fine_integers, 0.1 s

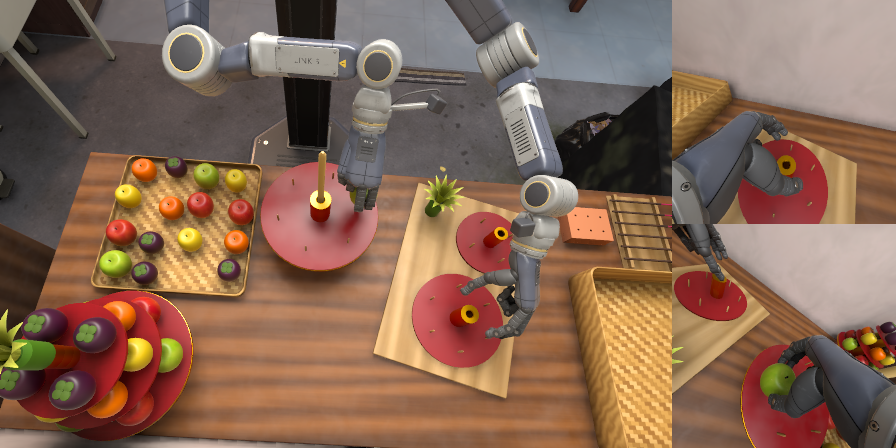R 485 167 165, 0 0 -100, 100 -8 0, 45, tips 15 16 124, 24 76 125, 6 76 125, -10 43 56, -22 42 51. L 695 398 122, 33 -55 -77, -86 -51 0, 70, tips 15 -4 125, 24 -89 126, 7 -89 125, -10 -41 66, -22 -39 60. Base. Camera 820 94 809, -37 3 -93, -6 100 6
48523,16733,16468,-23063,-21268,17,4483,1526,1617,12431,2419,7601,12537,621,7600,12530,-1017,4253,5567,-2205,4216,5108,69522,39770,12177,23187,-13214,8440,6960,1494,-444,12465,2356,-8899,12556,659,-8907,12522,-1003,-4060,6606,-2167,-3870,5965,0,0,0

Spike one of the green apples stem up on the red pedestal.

48402,16766,15205,-23062,-21271,31,3014,1654,4377,11816,2286,6248,12336,591,6142,12106,-1067,4209,5619,-2136,4134,5164,69519,39785,12176,23188,-13210,8441,6941,1500,-383,12465,2344,-8869,12551,653,-8873,12520,-1010,-4048,6570,-2142,-3863,5967,0,0,0
